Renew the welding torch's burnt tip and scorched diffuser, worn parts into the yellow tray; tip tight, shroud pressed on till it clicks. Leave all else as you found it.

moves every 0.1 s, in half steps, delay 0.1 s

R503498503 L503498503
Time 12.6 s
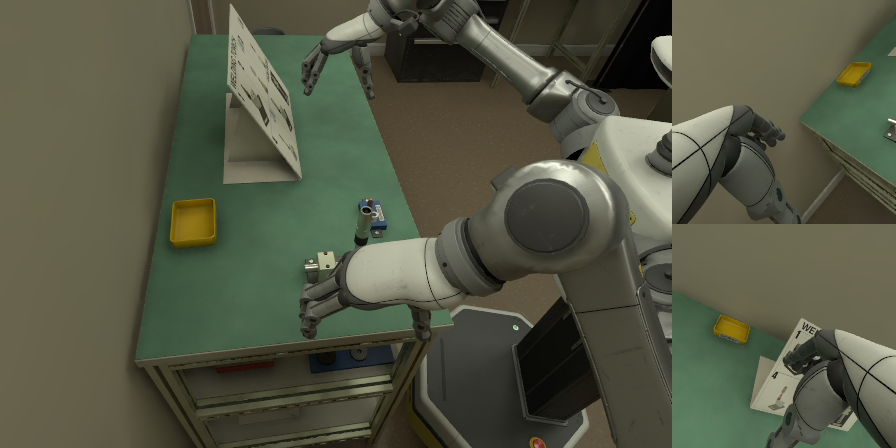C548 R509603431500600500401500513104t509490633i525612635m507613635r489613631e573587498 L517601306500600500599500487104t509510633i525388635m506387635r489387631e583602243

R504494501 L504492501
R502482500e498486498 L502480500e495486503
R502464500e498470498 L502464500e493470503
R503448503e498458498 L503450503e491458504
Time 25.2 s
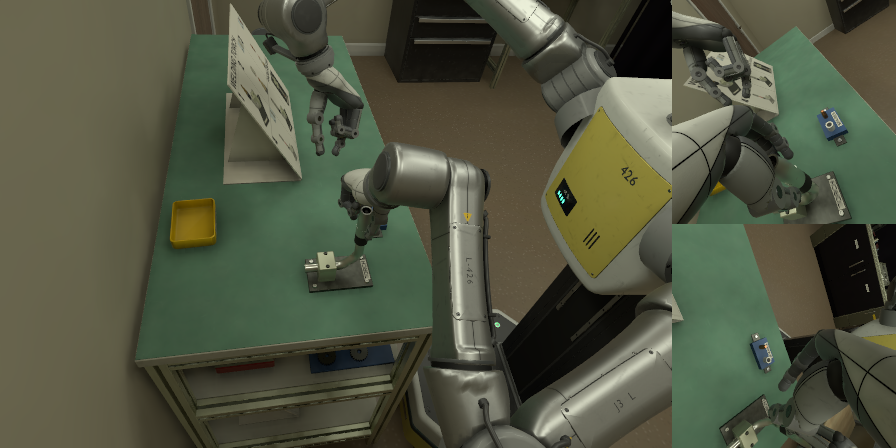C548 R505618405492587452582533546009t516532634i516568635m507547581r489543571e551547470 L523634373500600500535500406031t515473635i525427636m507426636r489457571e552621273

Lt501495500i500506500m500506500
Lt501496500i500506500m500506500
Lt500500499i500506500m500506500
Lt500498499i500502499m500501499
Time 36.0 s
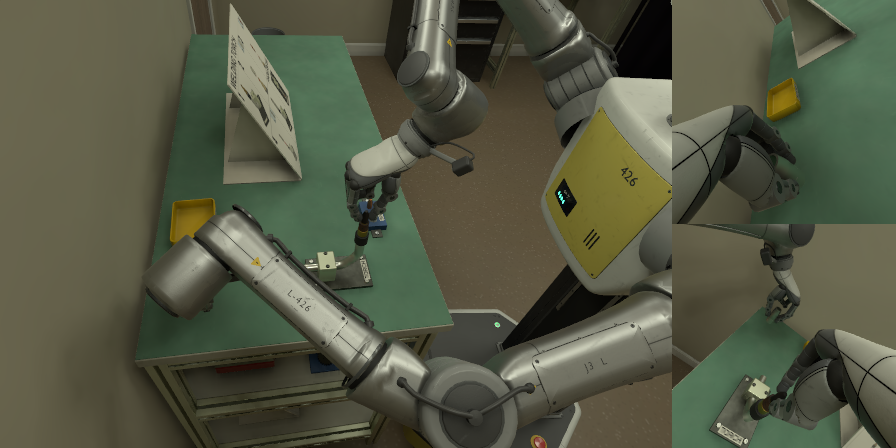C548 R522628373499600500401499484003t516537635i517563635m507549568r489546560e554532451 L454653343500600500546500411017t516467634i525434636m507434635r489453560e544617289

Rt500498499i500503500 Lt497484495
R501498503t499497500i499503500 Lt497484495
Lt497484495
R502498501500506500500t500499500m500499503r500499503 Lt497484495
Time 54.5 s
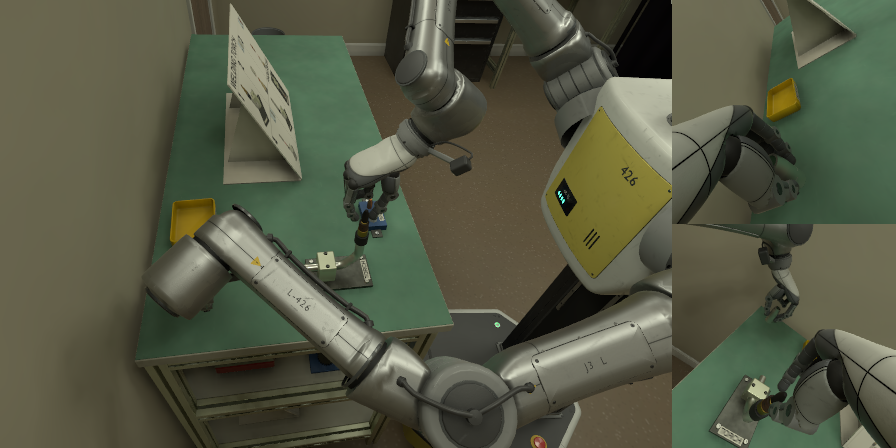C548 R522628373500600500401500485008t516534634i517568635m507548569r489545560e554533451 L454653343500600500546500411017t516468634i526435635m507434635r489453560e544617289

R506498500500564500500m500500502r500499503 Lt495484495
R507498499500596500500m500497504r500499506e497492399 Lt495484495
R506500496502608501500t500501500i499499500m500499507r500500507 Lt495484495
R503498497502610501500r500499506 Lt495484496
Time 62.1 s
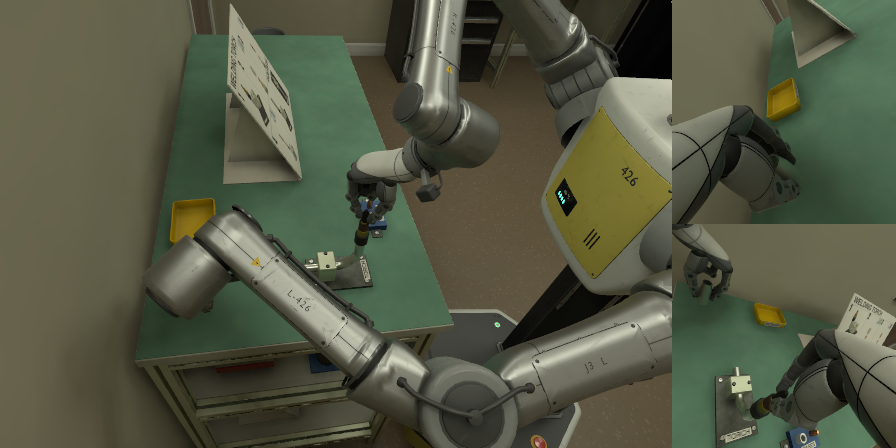C548 R522628373500600501404500529000t517539634i518562635m507549568r489547560e553532438 L454653343500600500546500411017t515468634i525435635m507434635r489453560e544617289

R499498502497404501500t500505498i500495498 Lt499483495
R499498502497448501500t500501500i500501500m500499501r500499500 Lt499483495
R500498500500484500500t500501500 Lt499483495
R500498500500498500500t500501500i500502500 Lt499483495
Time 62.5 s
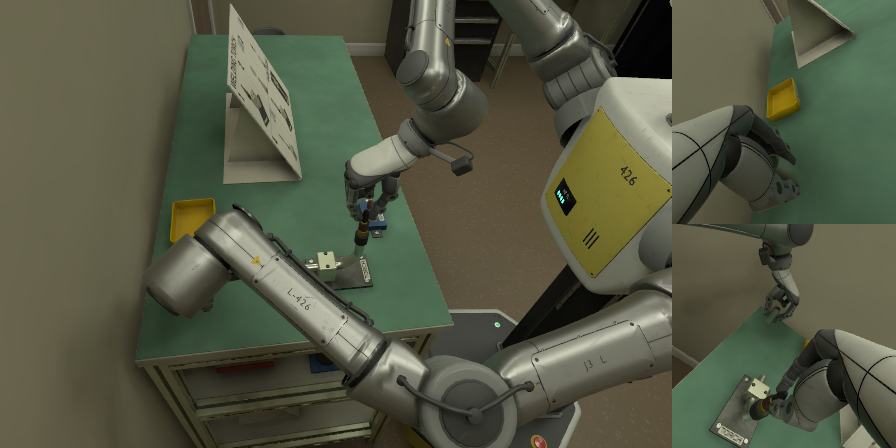C548 R522628373500600500401500484003t516536634i518563635m507548568r489546560e553535452 L454653343500600500546500411017t515468634i525435635m507434635r489453560e544617289

Rt500500499e500500500 Lt498483495
R501500503i500502500 Lt498483495
Rt500499499i500503500 Lt498483495
Lt498483495
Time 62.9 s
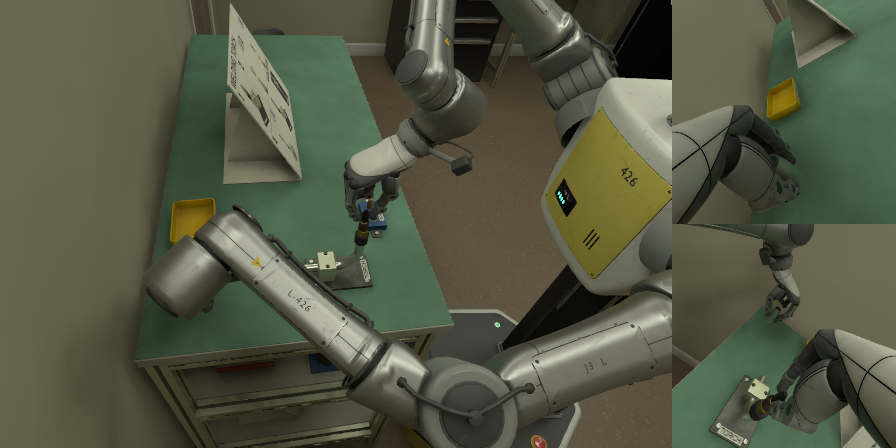C548 R522628373500600500401500484005t516535634i518565635m507548569r489546560e553534452 L454653343500600500546500411017t515468634i525435635m507435635r489453560e544617289

Lt498483495
R504498502500526500500 Lt498483495m500506498
R506498500500568500500 Lt498483495
R507498499500600500500e496490396 Lt498483495
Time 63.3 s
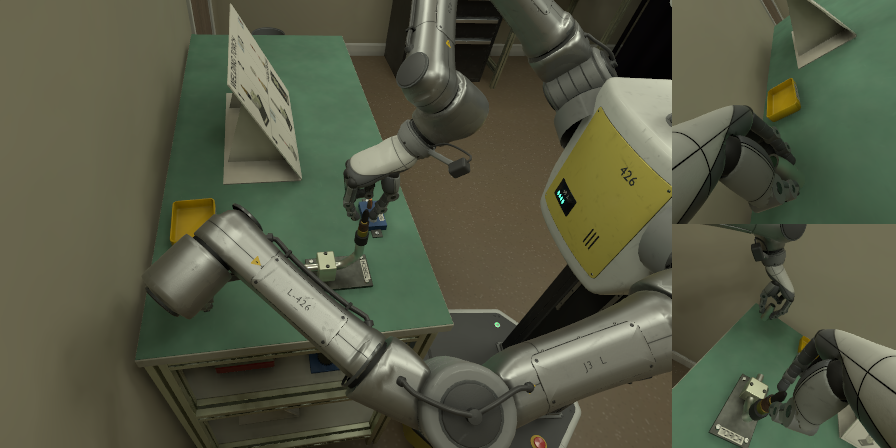C548 R522628373500600500400500506006t516535633i518566635m507548569r489546560e553533446 L454653344500600500546500411017t515468634i525435635m507434635r489453560e544617289

R505498498500612500500m500500502r500499502 Lt498483495
R503500499502614501500t500500501i499500500m500498504r500499506 Lt498483495
R502500501502614501500m500499507r500497507e486524409 Lt498483495
R502500501503614499500i499500500m500500505r500498507 Lt498483495
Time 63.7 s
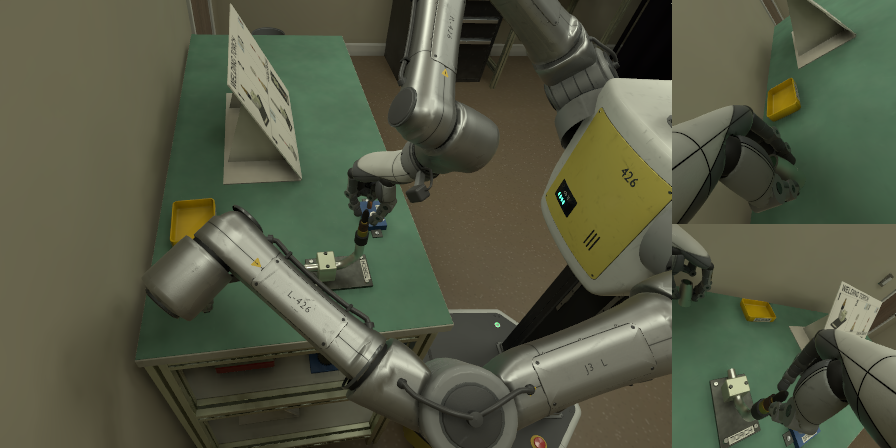C548 R522628373499600499435500576006t516535634i517567635m507546573r489544566e552534426 L454653343500600500546500411017t515468634i525435635m507434635r489453560e544617289

R504498502501612498500m500500503r500499505 Lt498483495
R504500502501614498500t500499500m500500502e478546460 Lt498483495
R501500503500614500500m499500502 Lt498483495i499509497
R501498503500614500500m499500502 Lt498483495
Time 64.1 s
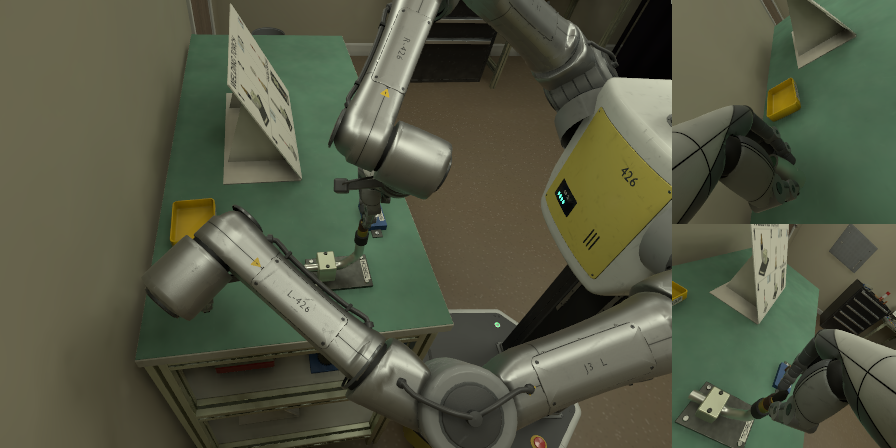C548 R522628372499600500511500599007t516534634i517567635m507546577r489543571e548542418 L454653343500600500546500411017t515468634i525435635m507434635r489453560e544617289

R501500503501612498500m500500502 Lt498483495
R503500503501614498500t500504500i500497500m500501503e474540521 Lt498483495
R505500504498614499500t501505500i501496500 Lt498483495
R505498504498588499500t501505500i501496500 Lt498483495
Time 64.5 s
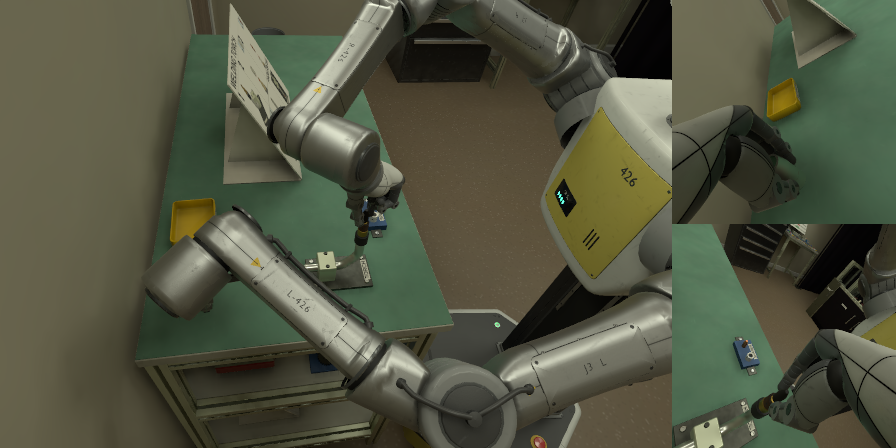C548 R522628372499600500580500560003t516537634i517565635m507547580r489543571e543549423 L454653343500600500546500411017t516468634i526435635m507434635r489453560e544617289

R504498506498546499500t501505500i500501500 Lt498483495
Rt500502499i500498499 Lt498483495
R504498502t501506498i501494498m500500498r500500499 Lt498483495
R502498501500476500500t501509497i501492498m500500496r500500497 Lt498483495
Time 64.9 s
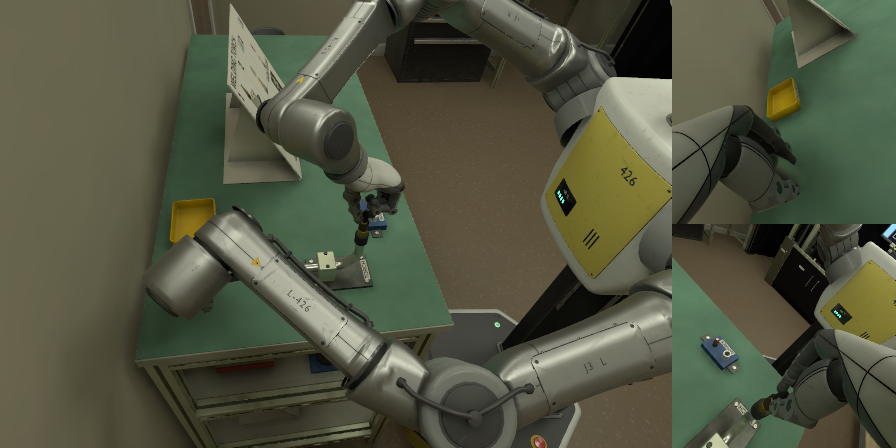C548 R523628373499600500590500543001t516538634i517563635m507547580r489543571e542550426 L454653343500600500546500411017t516468634i526435635m507434635r489453560e544617288

R500498500500432500500t501509497e507498457 Lt498483495
R501498498500400500500t501509497m500500497r500500497 Lt498483495
R503498499502390501500t500507498i501492498m500500497r500500497 Lt498483495
R504498502502388501500t500507498m500500497r500500497e522468473 Lt498483495
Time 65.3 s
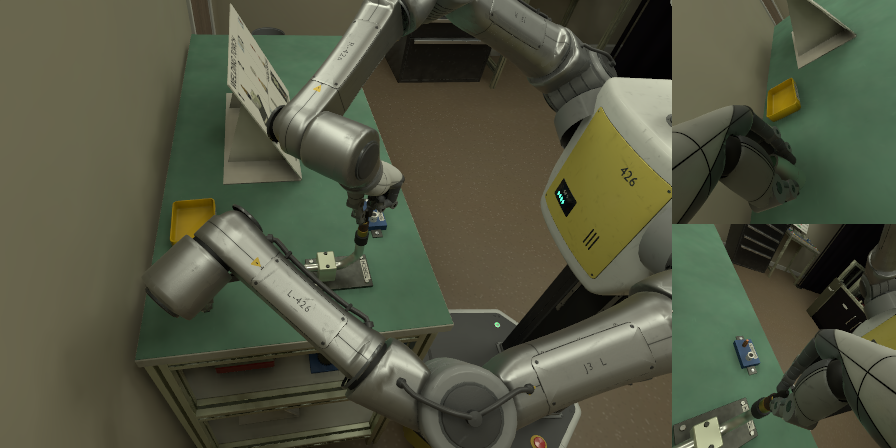C548 R522628372500600499558501582000t517540634i517563635m507548576r489543567e544548421 L454653343500600500546500411017t516468634i526435635m507434635r489453560e544617288

R504498502502388501500t500506498i501491497m500500497r500501497 Lt498483495
R504498502500388500500t500507498m500500497r500501497 Lt498483495
R504498502499386502500e520462524 Lt498483495
R504498502499386502500t500508498m500500497r500501498 Lt498483495
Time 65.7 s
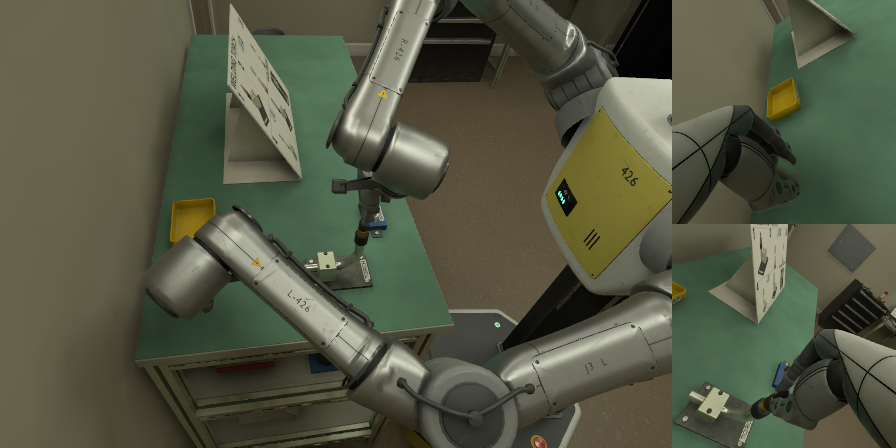C548 R522628373500600500471500596000t517539634i517562635m507548572r489544563e549538421 L454653343500600500546500411017t516468634i526435635m507434635r489453560e544617289

R504496502499388502500 Lt498483495
R503498503500388500500t500508498m500500497r500501498e512476570 Lt498483495
R503498503500388500500t500508498m500501498r500501499 Lt498483495
R503498503499388502500t500508498i501493498r500501499 Lt499483495
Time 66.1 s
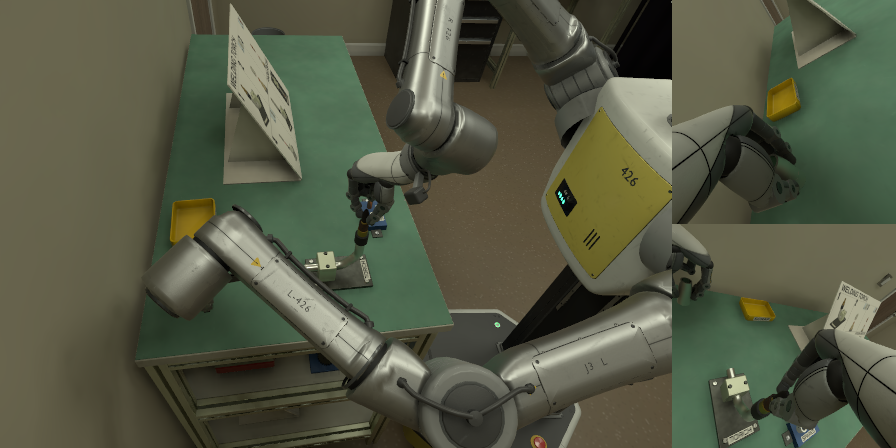C548 R522628372500600500411500545001t517539634i517562635m507548568r489546561e552532434 L454653343500600500546500411017t516468634i526435635m507434635r489453560e544617289

R498498504499388502500t500508498 Lt499483495
R498498504499412502500t500504499i501496499e499518595 Lt499483495
R500498504498452499500t500501500i500501500 Lt499483495
R501498503498484499500t500501499r500499500 Lt499483495
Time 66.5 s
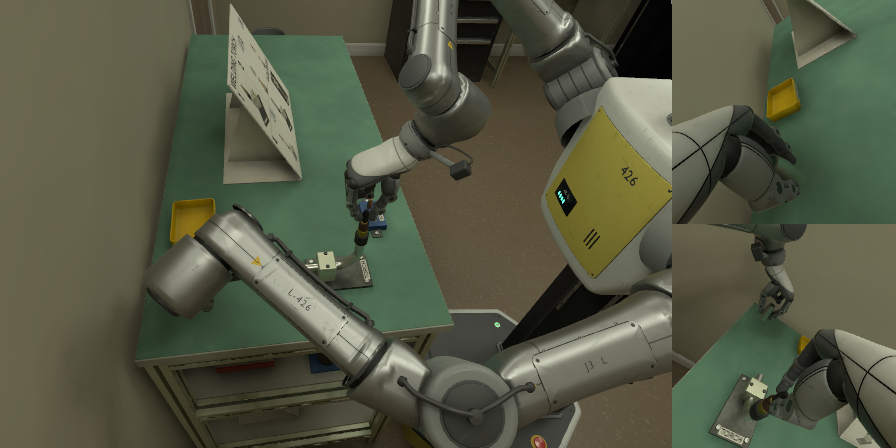C548 R522628373500600501401500486002t516537635i518562635m507549568r489546560e553534451 L454653343500600500546500411017t516468634i526435635m507434635r489453560e544617289

Rt500500499i499502500 Lt499483495
Lt499483495
Rt500500499i500502500 Lt499483495
Rt500499500i500502500 Lt499483495
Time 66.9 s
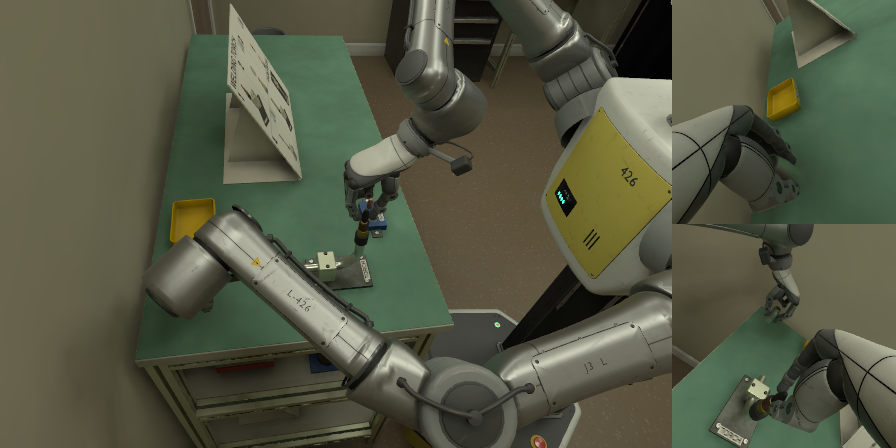C548 R522628373500600500401500485005t516535634i517564635m507549568r489545560e553535453 L454653343500600500546500411017t516468634i526435635m507434635r489453560e544617289

Lt499483495
R502500501 Lt499483495
Rt500499500m500499501r500500501 Lt499483495
R502498501500508500500m500500502r500499504 Lt499483495
R504498500500546500500i500501500m500500502 Lt499483495
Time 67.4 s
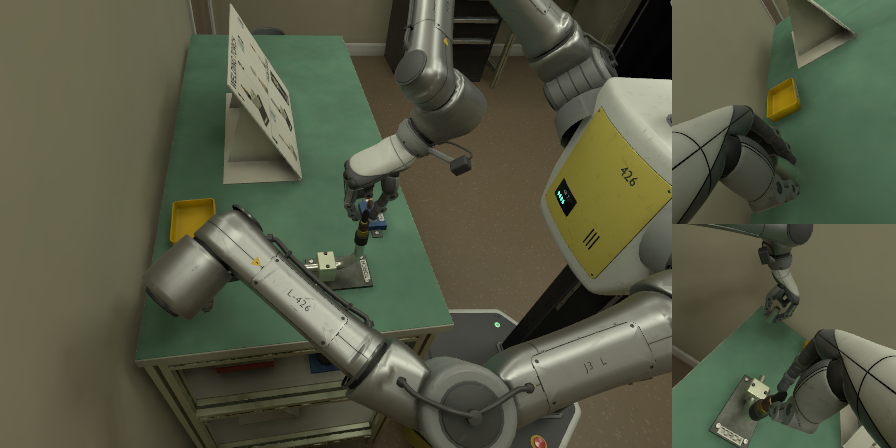C548 R522628373500600500401500485007t516534634i517565635m507548569r489545561e553535453 L454653343500600500546500411017t516468634i526435635m507434635r489453560e544617289

R506500500500588500500m500497505r500499506e496488407 Lt499483495
R508500497500610500500m500498505r500499506 Lt499483495
R506498496502614501500i499501500m500500503 Lt499483495
R503498499502616501500m500500502r500500503e489518402 Lt499483495
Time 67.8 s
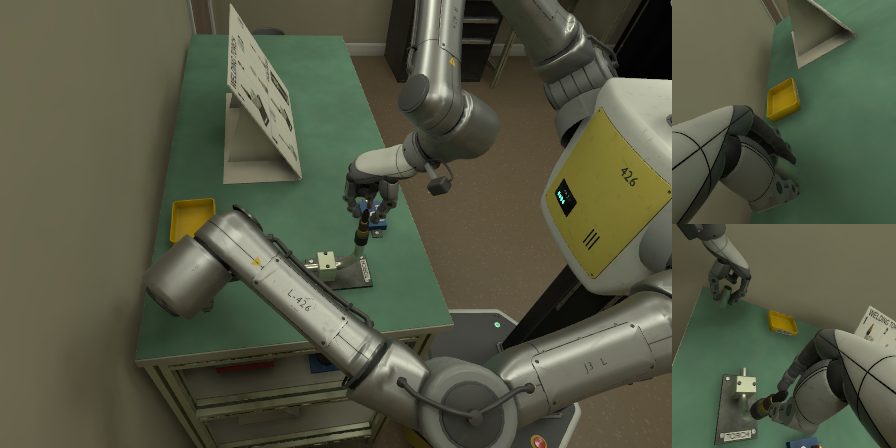C548 R523628373500600499416501554007t516534634i517567635m507547574r489543569e552533433 L454653343500600500546500411017t516468634i526435635m507434635r489453560e544617289

R502498501502616501500m500500502r500500502 Lt499483495
R501498503502616501500m500500502 Lt499483495
R501500503501616498500m500500502 Lt499483495
R502500501501616498500m500500502e475548468 Lt499483495
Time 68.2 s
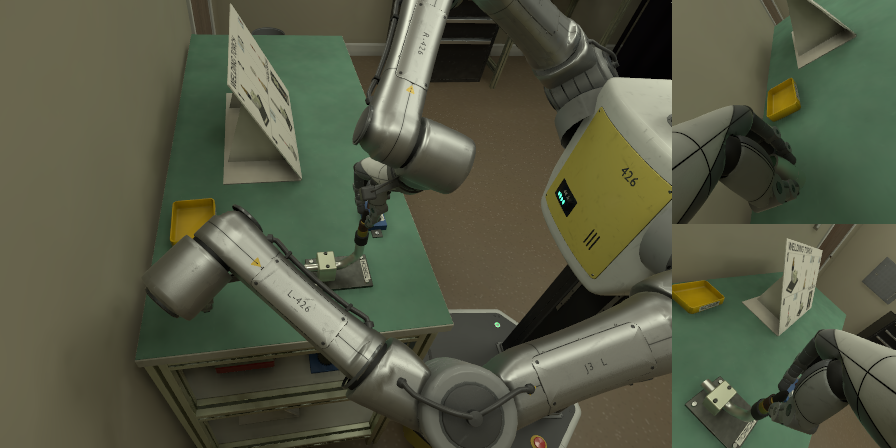C548 R522628372499600500484500599007t516534634i516568635m507546576r489543571e549540420 L454653343500600500546500411017t516468634i526435635m507434635r489453560e544617289

R501500503501614498500m500500502 Lt499483495
R501500503500614500500m499500502 Lt499483495
R503500503498614499500t500502500i500499500m499501503e474542520 Lt499483495
R505500504498616499500t501505500i501496500 Lt499483495
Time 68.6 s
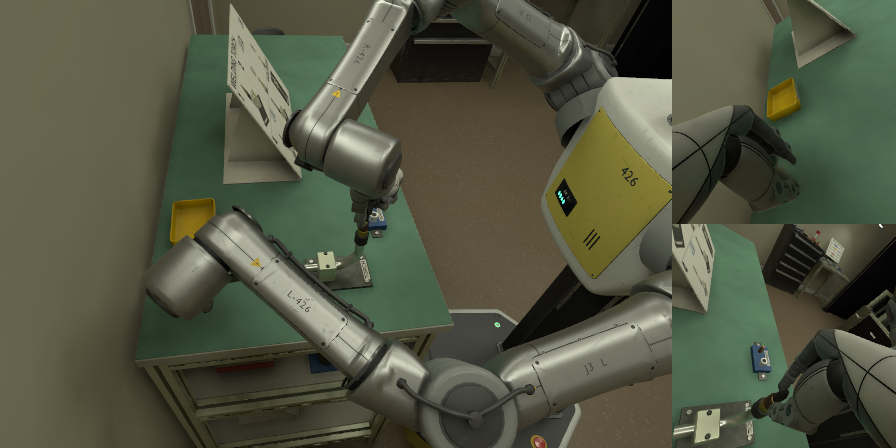C548 R522628372499600500562500579007t516534634i516568635m507546579r489543571e544548420 L454653343500600500546500411017t516468634i526435635m507434635r489453560e544617289

R504498506498608499500 Lt499483495
R504498506498570499500t500504500i500496500 Lt499483495
R503498503498528499500t500499500i500496500 Lt499483495
Ri500495500 Lt499483495
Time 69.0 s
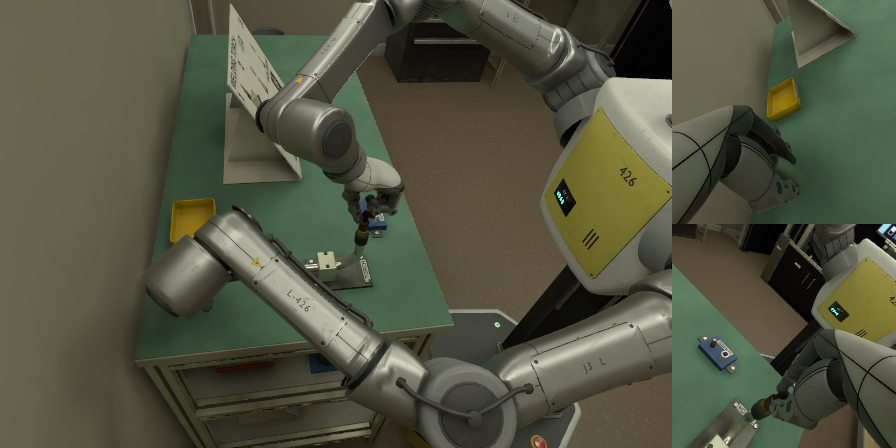C548 R522628373499600500593500538002t516537635i517563636m506547580r489543571e542550427 L454653343500600500546500411017t516468634i526435635m507434635r489453560e544617288

R504498502500494500500t500504499i500498499 Lt499483495
R502500501500460500500t501508498i501495498m500500497r500500498 Lt499483495
R500500500500422500500t501508498r500500497e507496453 Lt499483495m499507497
R501498498500404500500t501508498i501494498m500500496r500500497 Lt499483495
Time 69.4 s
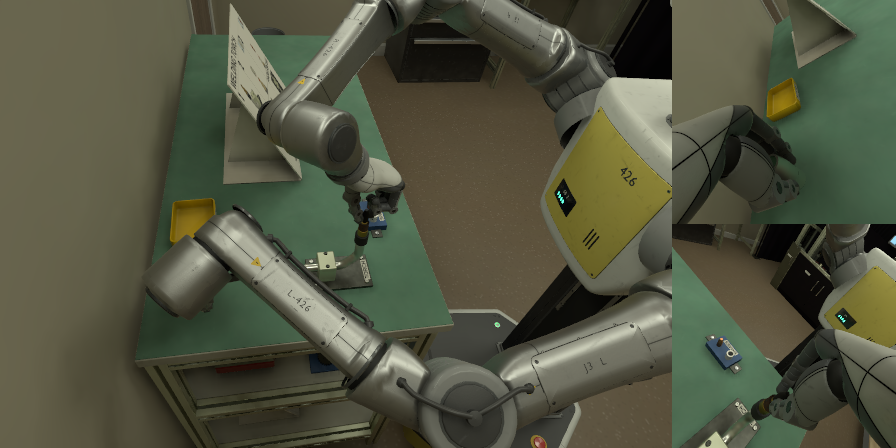C548 R522628373500600500579501561000t517538634i517563635m506548578r489543569e542549423 L454653343500600500546500411017t516468634i526435635m507434635r489453560e544617289

R503498499502400501500t500507498i501492497m500500497r500500497 Lt499483495
R504498502502400501500t500508498i501491497m500500497r500500497e521474472 Lt499483495
R504498502502398501500t500508498m500500497r500500497 Lt499483495
R504498502500398500500t500508498m500500497r500501497 Lt499483495
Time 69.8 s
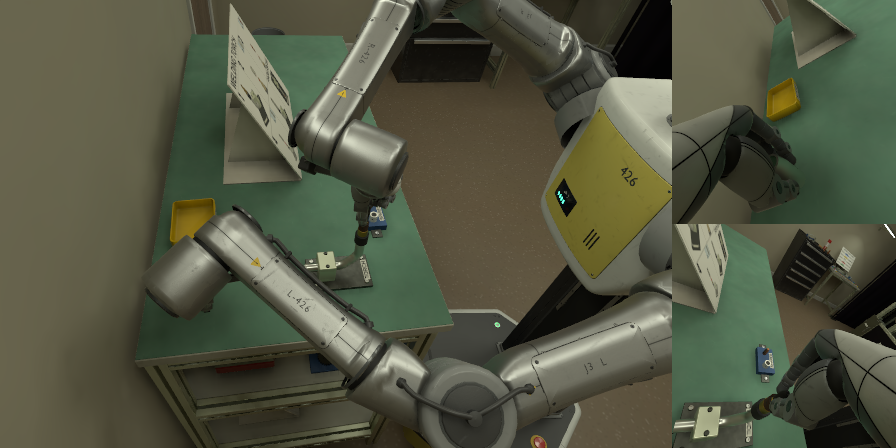C548 R522628373500600500519500598000t517539634i517562635m506548575r489543565e547543418 L454653343500600500546500411017t516468634i526435635m506435635r489453560e544617289

R504498502500398500500t500508498i501492498m500500497r500501497 Lt499483495
R504498502499400502500e519466523 Lt499483495
R503498503499400502500t500508497m500500497r500501498 Lt499483495
R503498503502400501500t500508497m500500497r500501498 Lt499483495
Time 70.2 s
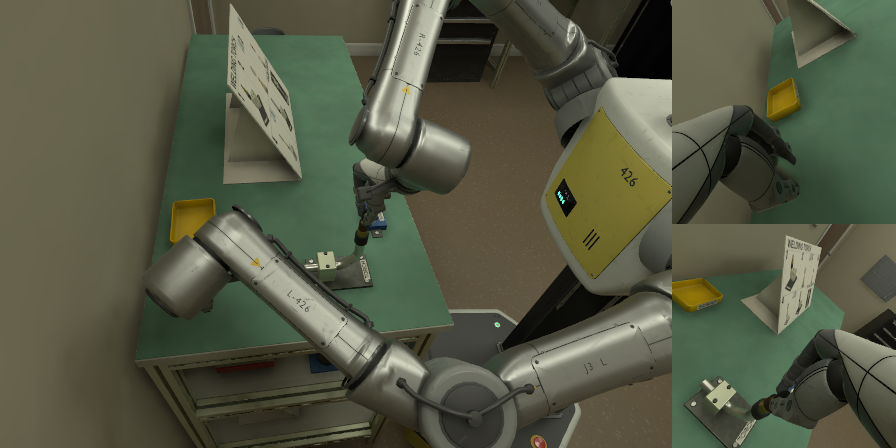C548 R522628373500600499449500586000t517539634i517562636m507548571r489545562e550536424 L454653343500600500546500411017t516468634i526435635m506435635r489453560e544617289

R503498503502400501500t500509497m500500497r500501498 Lt499483495
R504498502500398500500t500509498m500501498r500501499e508486575 Lt499483495
R503498503498398499500t500509498 Lt499483495
R501498503497400501500t500509498 Lt499483495
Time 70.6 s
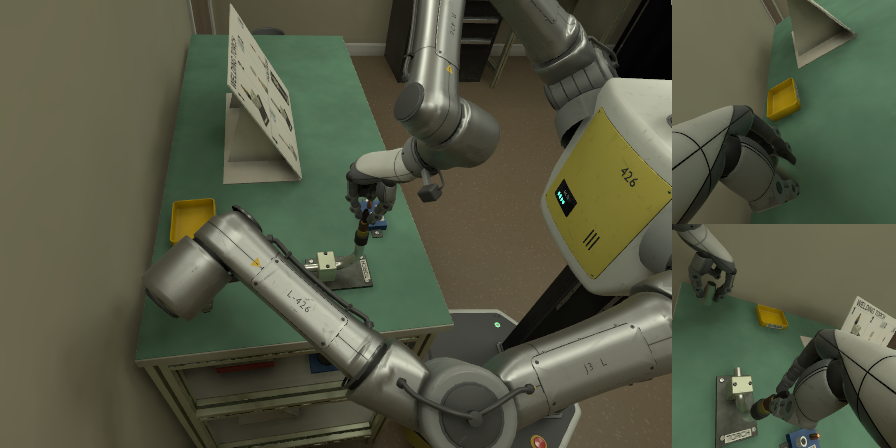C548 R522628372501600501405500530001t517538634i517562636m507549568r489546560e552533439 L454653343500600500546500411017t516468634i526435635m506435635r489453560e544617289

R500498504497408501500t500509497e499516600 Lt499483495
R500498504499440502500t500509497 Lt499483495
R500496504499474502500t500510497 Lt499483495
R501488503t500510497 Lt499483495
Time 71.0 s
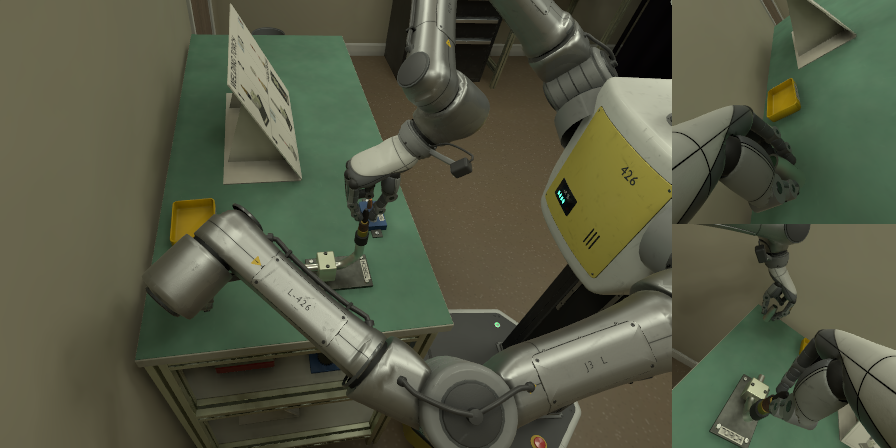C548 R522628373499600501401500487001t516538635i517561635m507549568r489546560e553534451 L454653343500600500546500411017t516468634i526435635m506435635r489453560e544617289

R501476503498500499500t500510497 Lt499483495
R501468503t500510497 Lt499483495
R501468503t500509497 Lt499483495
R502478501t500509497 Lt499483495
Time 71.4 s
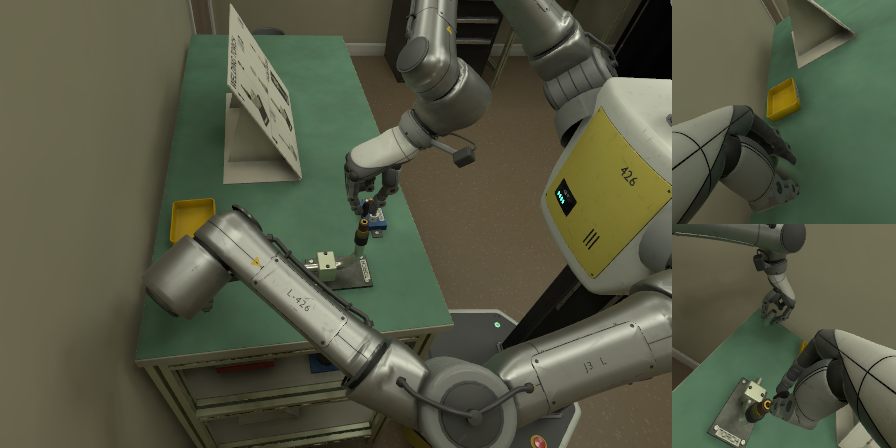C548 R522623373500600500401500486001t517538634i517562636m507549568r489546560e555533454 L454653343500600500546500411017t516468634i526435635m506435635r489453560e544617289

Rt500509497 Lt499483495
Rt500509497 Lt499483495
Rt500509498 Lt499483495
R499500502501500498500t500509498 Lt499483495
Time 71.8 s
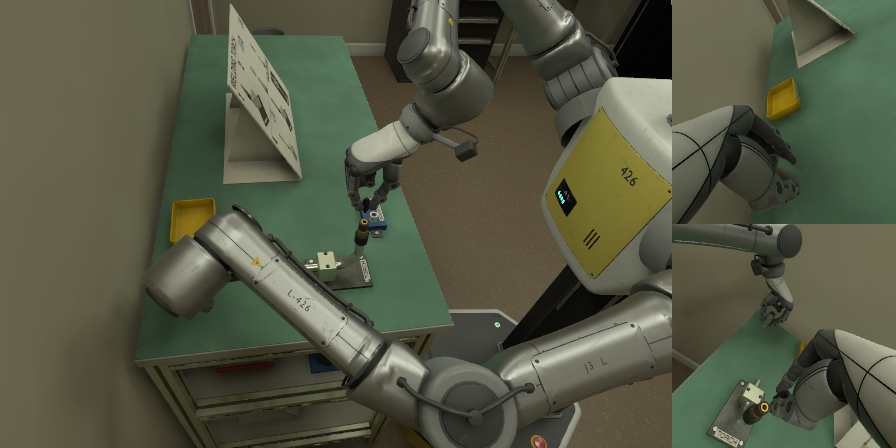C548 R522622373500600500401500486001t517538634i517562636m507549568r489546560e555532455 L454653343500600500546500411017t516468634i526435635m506435635r489453560e544617289

R474504506501502492500t500509497 Lt499483495
R439512511504506486500t500509497 Lt499483495
R408524518503508482500t500509497 Lt499483495
R393536522504510484500t500509497e460558496 Lt499483495
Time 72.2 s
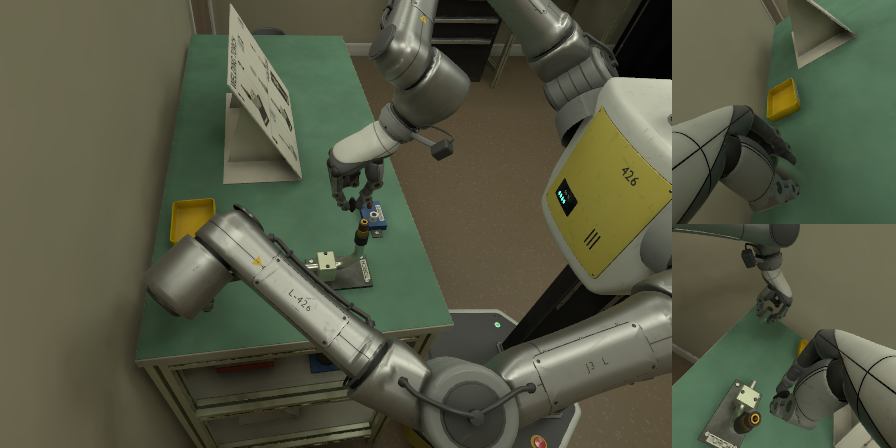C548 R511624375509600502401509489001t517539634i517562636m507549568r489546560e550539456 L454653343500600500546500411017t516468634i526435635m506435635r489453560e544617289

R388540524502512490500t500509497e462558488 Lt499483495m500506498
R388540524502512494500t500509497 Lt499483495
R389538527503514499500t500509498 Lt499483495
R389538527501514503500t500509498 Lt499483495
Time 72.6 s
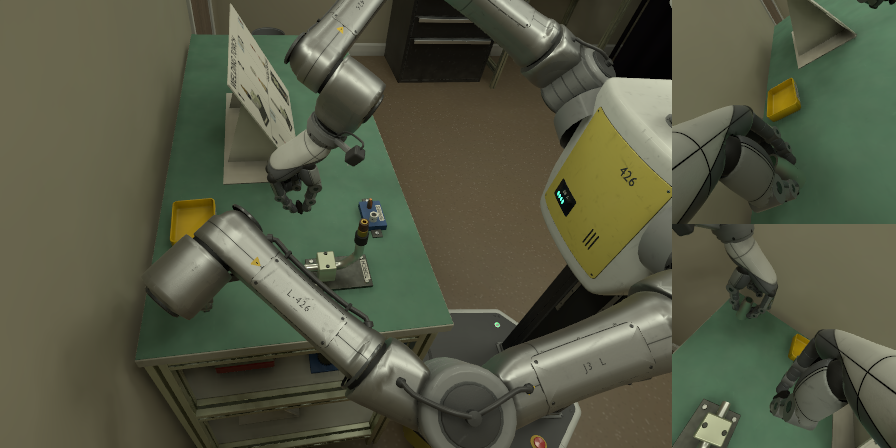C548 R487633380516599504401516499001t517538634i517562636m507549568r489546560e543551452 L454653343500600500546500411017t516468634i526435635m507434635r489453560e544617288

R389538527500514506500t500509498 Lt499483495
R391540528501516509500t500509497 Lt499483495
R390540530500516511500t500509497 Lt499483495
R390538530500516515500t500509497 Lt499483495
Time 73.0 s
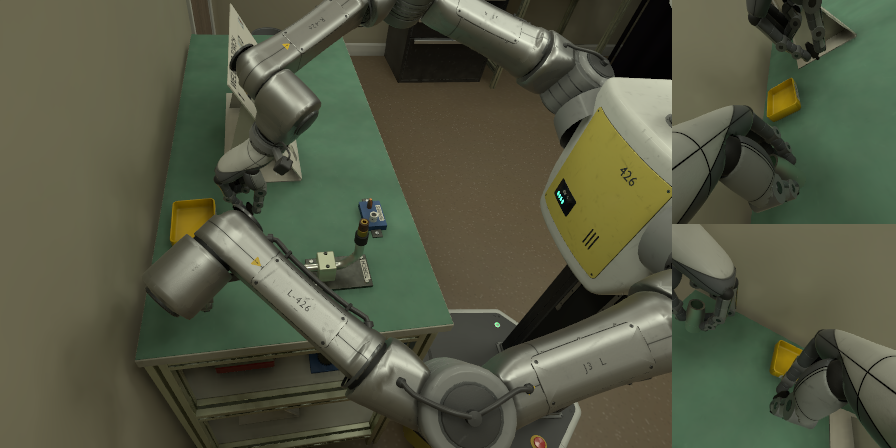C548 R463641385513599502401513509001t517539634i517562636m507549568r489546560e537564447 L454653343500600500546500411017t516468634i526435635m507434635r489453560e544617288

R392538530499516517500t500509497 Lt499483495
R400540527499516519500t499509497 Lt499483495
R421540523497514518500t499509497 Lt499483495
R445534518498510514500t499509497 Lt499483495
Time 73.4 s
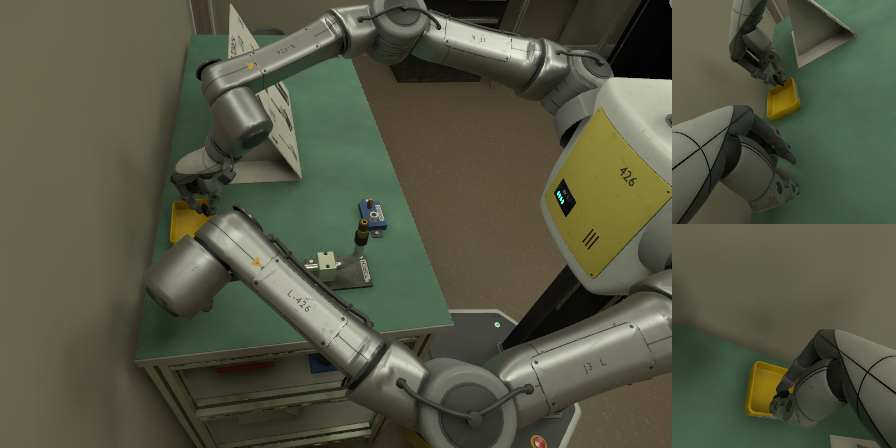C548 R444649390505600501402505519001t517539634i517562636m507549568r489546560e533574440 L454653343500600500546500411017t516468634i526435635m507434635r489453560e544617288

R472520510t499509498 Lt499483495
R493506501500502506500t499509498 Lt499483495
Rt499509497 Lt499483495
Rt499509497 Lt499483495
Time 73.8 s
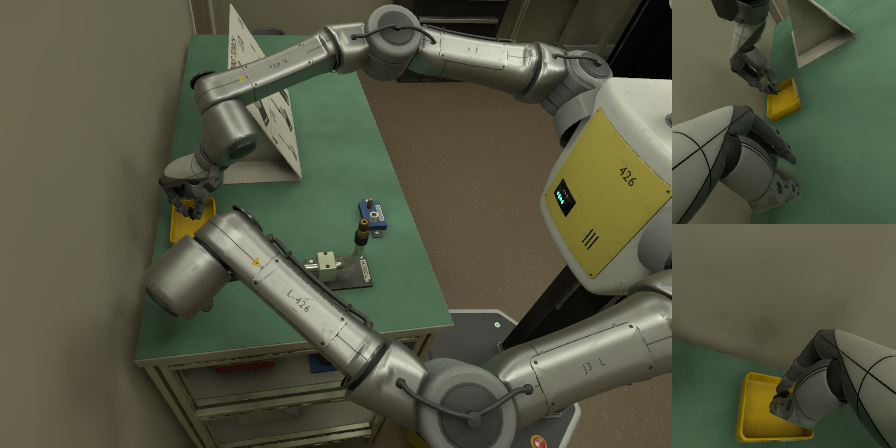C548 R438653392500600500402500522001t517539635i517562636m507549568r489546560e532580437 L454653343500600500546500411017t516468634i526435635m507434635r489453560e544617288

Rt499509497 Lt499483495m500507497
R504498502t499509497 Lt499483495
R503510503t499509497 Lt499483495
R503532508t499509497 Lt499483495
R505548509t499509497 Lt499483495
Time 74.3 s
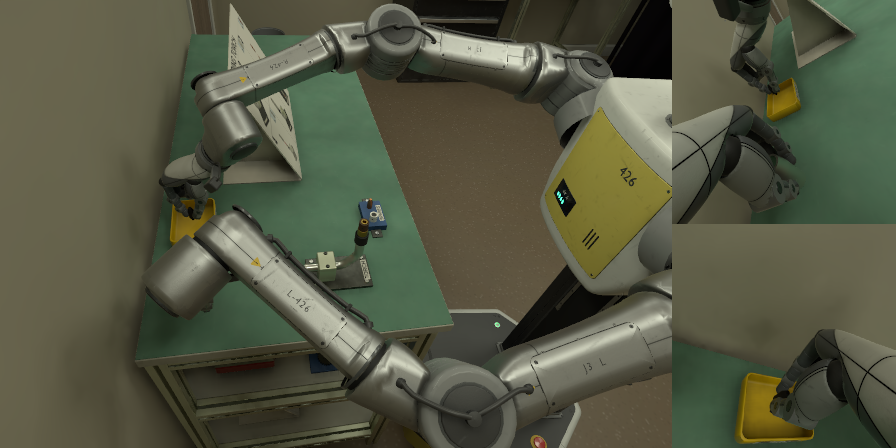C548 R437655392500600500402500522001t517539634i517562636m507549568r489546560e532582437 L454653343500600500546500411017t516468634i526435635m507434635r489453560e544617288

R504552506t499509497 Lt499483495
R504538502499498502500t500504499i501496499 Lt499483495
R504518500499496502500t500500501i500499500 Lt499483495
Rt500499500i500501500 Lt499483495
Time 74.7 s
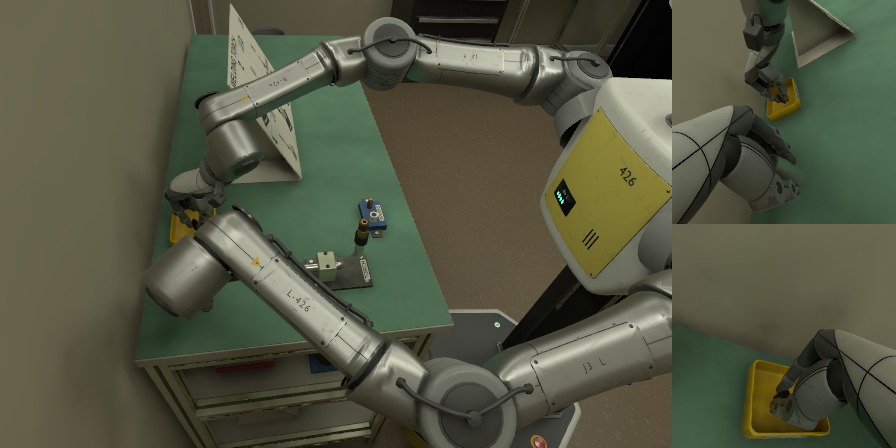C548 R438665393500600500402500521002t516538634i517562636m507549568r489546560e531587437 L454653343500600500546500411017t516468634i526435635m507434635r489453560e544617288

R504496502500498500500 Lt499483495
Rt500500499i500501499 Lt499483495
Rt500499500i500501500 Lt499483495
Rt499495500i499506500m500500501 Lt499483495
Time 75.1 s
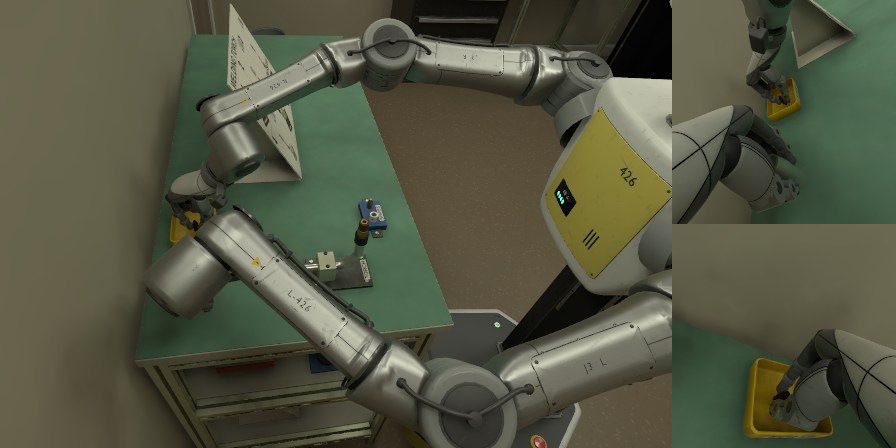C548 R438664393500600500402500520004t516537634i517564635m507549568r489546560e531587437 L454653343500600500546500411017t516468634i526435635m507434635r489453560e544617288

Rt499493500i499508500m500500502r500498505 Lt499483495
Rt499495500i499506500m500497505r500499506 Lt499483495
Rm500496506r500499506 Lt499483495
Rm500499507r500499506 Lt499483495
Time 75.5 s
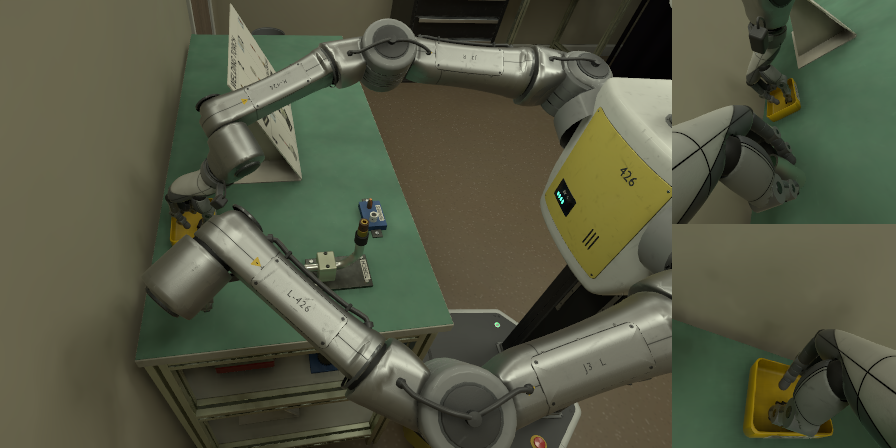C548 R438664393500600500402500520012t515530634i516571636m507547572r489545565e531587437 L454653343500600500546500411017t516468634i526435635m507434635r489453560e544617288

R506496502 Lt499483495
Rm500501504 Lt499483495
Rr500500501 Lt499483495
Rm500500502r500500501 Lt499483495
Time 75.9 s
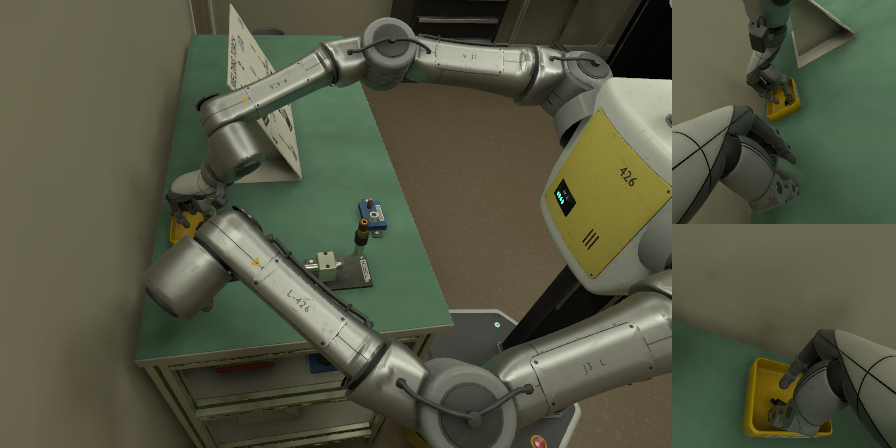C548 R438664393500600500402500520013t515530634i516572636m507547578r489544570e531586438 L454653343500600500546500411017t516468634i526435635m507434635r489453560e544617288

Lt499483495
R504494500 Lt499483495
R504472502 Lt499483495
R506448500t500499500 Lt499483495
R514430497502500496500 Lt499483495
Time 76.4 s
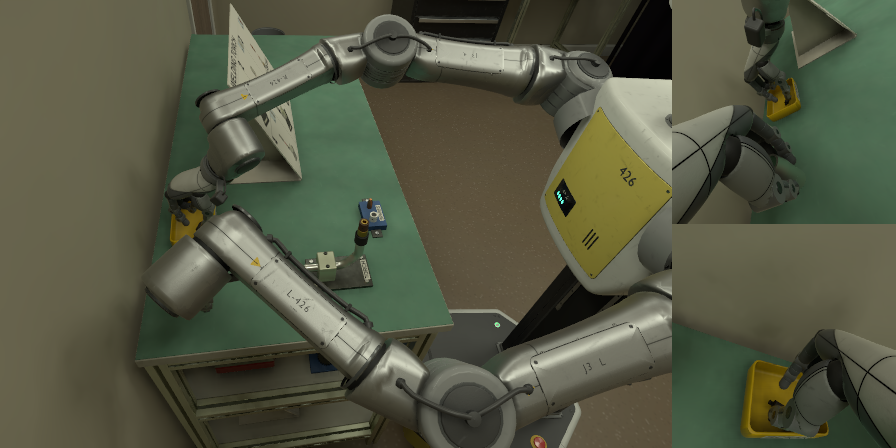C548 R438661393499600500402500520013t515530634i516572636m507547580r489544571e531585438 L454653343500600500546500411017t516468634i526435635m507434635r489453560e544617288

R530424491502498490500 Lt499483495
R559428477503494482500e509450499 Lt499483495
R587436469506492476500 Lt499483495
R604442464506492476500 Lt499483495
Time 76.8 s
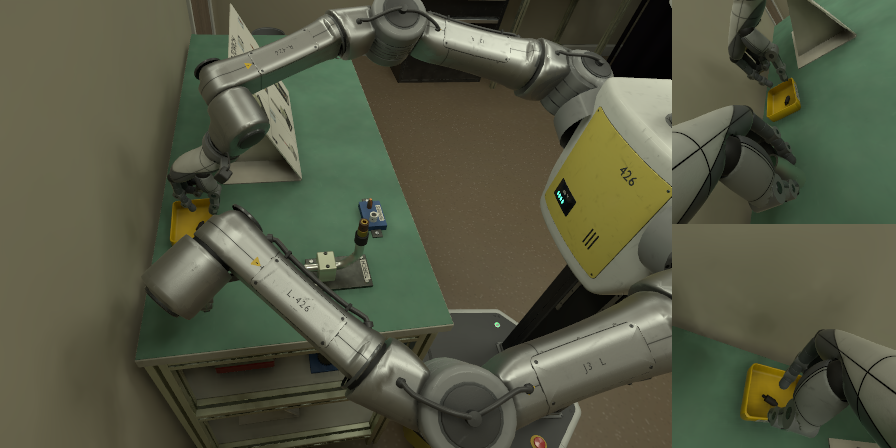C548 R449645389510599502402509517014t515529634i516572636m507547580r489544571e534571440 L454653343500600500546500411017t516468634i526435635m507434635r489453560e544617288

R609446463506492476500 Lt499483495
R612450465502494479500 Lt499483495
R614454466503496482500 Lt499483495
R617456469503498488500 Lt499483495
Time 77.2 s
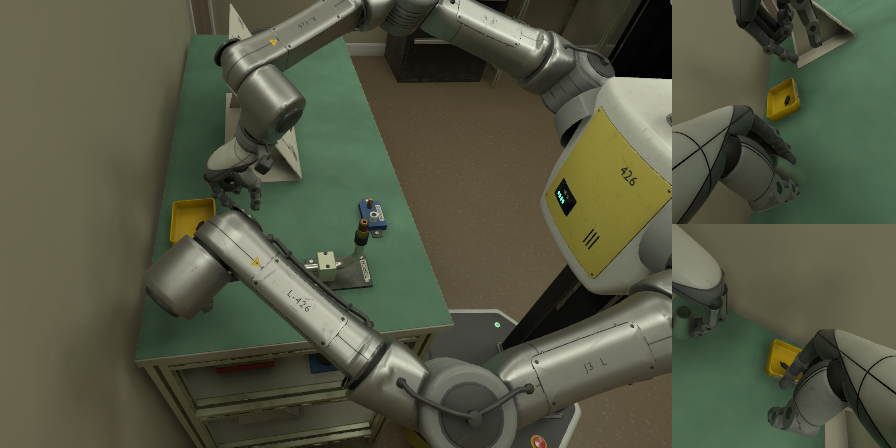C548 R472635382522597505403521513014t515529634i516572636m507547580r489544571e538559444 L454653343500600500546500411017t516468634i526435635m507434635r489453560e544617288

R618456472501498492500 Lt499483495
R621456475501500498500 Lt499483495
R622460478500504504500e533440505 Lt499483495
R626464479497506512500e539432499 Lt499483495
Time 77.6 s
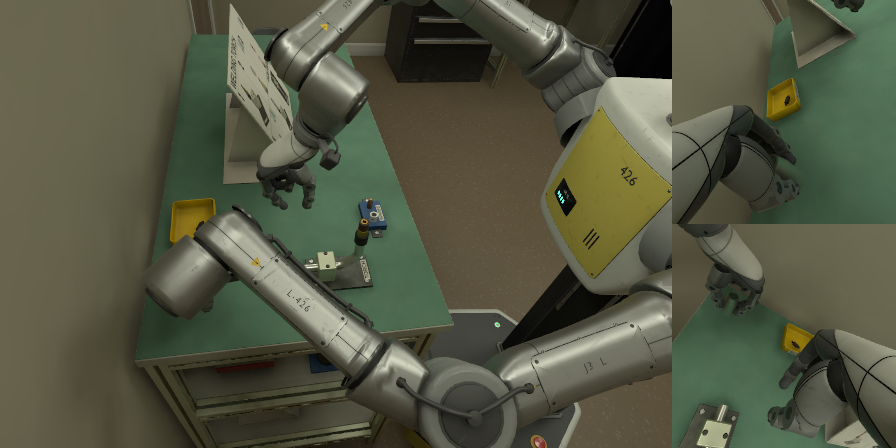C548 R494627377523597506403522513014t515529634i516572636m507547580r489544571e542549447 L454653343500600500546500411017t516468634i526435635m507434635r489453560e544617288

R626470484497508518500 Lt499483495
R617490491495512526500 Lt499483495
R600514494494512530500 Lt499483495
R562532498495508522500 Lt499483495
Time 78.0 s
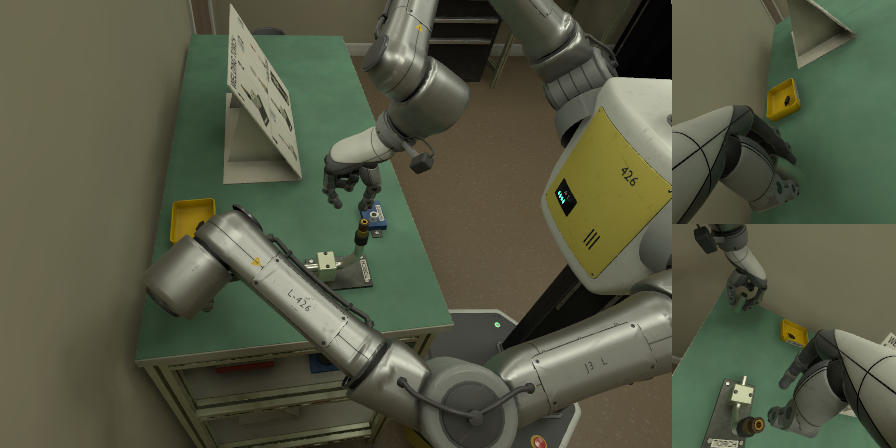C548 R517624374506600501402506519014t515529634i516572636m507547580r489544571e552534446 L454653343500600500546500411017t516468634i526435635m507434635r489453560e544617289

R524540499499504508500t500503500i500497500 Lt499483495
R504540502t501506500i500494500 Lt499483495
R501534503i501494500 Lt499483495
R504520502t501505500i501493500 Lt499483495
